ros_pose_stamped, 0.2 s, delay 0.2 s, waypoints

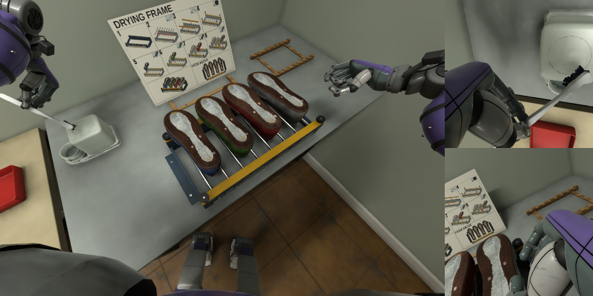R 544 -261 192, -13 81 -57, 99 12 -5, 13, tips 17 27 107, 17 67 108, 6 44 74, -10 40 66. L 383 564 196, -83 38 -41, -51 -21 83, 0, tips 16 -38 124, 21 -53 125, 3 -52 125, -12 -50 121. Base. Head 6 63. Camera 132 6 536, 45 5 -89, 10 -100 0
right_pose: {position: {x: 0.5440, y: -0.2613, z: 0.1923}, orientation: {x: -0.598, y: -0.655, z: -0.288, w: 0.361}}
right_gripper: {position: 0.0128}
right_thumb: {thumb_x: 0.0171, thumb_y: 0.0274, thumb_z: 0.1066}
right_index: {index_x: 0.0174, index_y: 0.0666, index_z: 0.1079}
right_middle: {middle_x: 0.0064, middle_y: 0.0438, middle_z: 0.0743}
right_ring: {ring_x: -0.0100, ring_y: 0.0403, ring_z: 0.0661}
left_pose: {position: {x: 0.3831, y: 0.5638, z: 0.1957}, orientation: {x: 0.589, y: -0.599, z: -0.507, w: 0.190}}
left_gripper: {position: 0.0000}
left_thumb: {thumb_x: 0.0159, thumb_y: -0.0385, thumb_z: 0.1235}
left_index: {index_x: 0.0205, index_y: -0.0535, index_z: 0.1253}
left_middle: {middle_x: 0.0033, middle_y: -0.0518, middle_z: 0.1247}
left_ring: {ring_x: -0.0119, ring_y: -0.0497, ring_z: 0.1208}
base: {forward: 0.0000, left: 0.0000, turn_left: 0.000}
head: {pan: 0.100, tilt: 1.099}

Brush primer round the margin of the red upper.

right_pose: {position: {x: 0.5439, y: -0.2605, z: 0.1921}, orientation: {x: -0.597, y: -0.658, z: -0.287, w: 0.359}}
right_gripper: {position: 0.0137}
right_thumb: {thumb_x: 0.0171, thumb_y: 0.0275, thumb_z: 0.1066}
right_middle: {middle_x: 0.0064, middle_y: 0.0438, middle_z: 0.0744}
right_ring: {ring_x: -0.0100, ring_y: 0.0403, ring_z: 0.0662}
left_pose: {position: {x: 0.3393, y: 0.5996, z: 0.1957}, orientation: {x: 0.689, y: -0.494, z: -0.474, w: 0.237}}
left_gripper: {position: 0.0008}
left_thumb: {thumb_x: 0.0173, thumb_y: -0.0725, thumb_z: 0.1055}
left_index: {index_x: 0.0192, index_y: -0.0296, index_z: 0.1125}
left_middle: {middle_x: 0.0042, middle_y: -0.0449, middle_z: 0.1213}
left_ring: {ring_x: -0.0110, ring_y: -0.0462, ring_z: 0.1188}
base: {forward: 0.0000, left: -0.0001, turn_left: 0.000}
head: {pan: 0.100, tilt: 1.098}
